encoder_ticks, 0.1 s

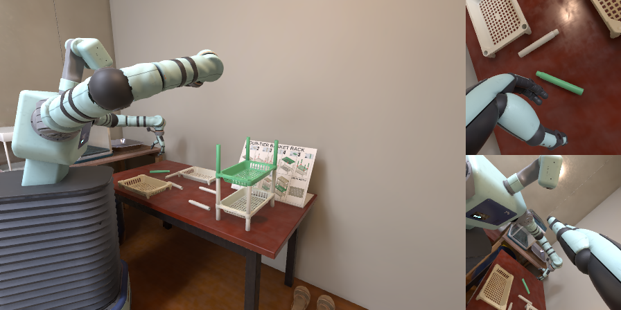R joints 104 83 -66 86 -49 117 65, 454 -217 1099, -23 43 -87, -40 77 49, 25, tips 47 87 62, 22 120 82, 4 129 86. L joints 24 80 -8 85 114 -107 2, 429 545 756, -50 34 -80, -64 47 61, 54, tips 13 -6 105, 20 -73 105, 5 -73 105. Torso joints 132. Base. Camera 340 -1054 1109, 37 90 -24, 93 -38 2
3234,2990,1294,3021,1486,3376,2793,25,47,87,62,22,120,82,4,129,86,2320,2957,1954,3013,3345,833,2069,54,13,-6,105,20,-73,105,5,-73,105,132,0,0,2048

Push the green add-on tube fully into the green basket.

3234,2990,1294,3021,1486,3376,2793,25,47,87,63,22,120,82,4,130,85,2321,2935,1971,2986,3377,818,1958,55,13,-6,105,20,-73,105,5,-72,105,132,0,0,2048
